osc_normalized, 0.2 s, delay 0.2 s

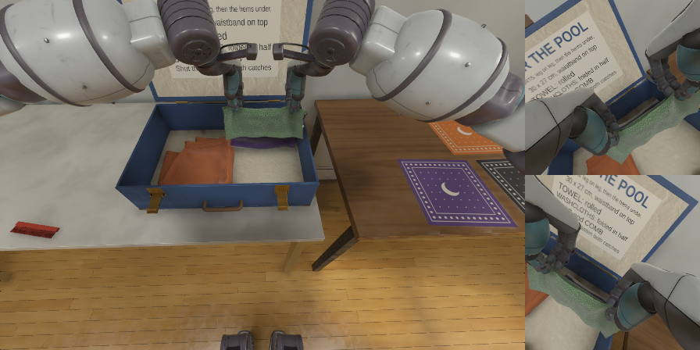R 681 -89 287, -2 4 -100, 100 6 -1, 1, tips 23 50 151, 30 71 154, 6 71 154. L 683 80 288, -1 -4 -100, -100 7 0, 2, tips 23 -50 151, 31 -73 154, 6 -73 154. Base. Head 0 54. Camera 193 0 624, 58 0 -81, 0 -100 0

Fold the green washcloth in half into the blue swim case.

[-0.093, 0.006, -0.063, -0.011, 0.042, 0.015, 1.00, 0.000, 0.000, 0.000, 0.000, 0.000, 0.000, 0.000, 0.000, 0.000, -0.098, 0.003, -0.067, -0.014, 0.044, 0.013, 1.00, 0.000, 0.000, 0.000, 0.000, 0.000, 0.000, 0.000, 0.000, 0.000, 0.000, 0.000, 0.000, 0.000, 0.000]
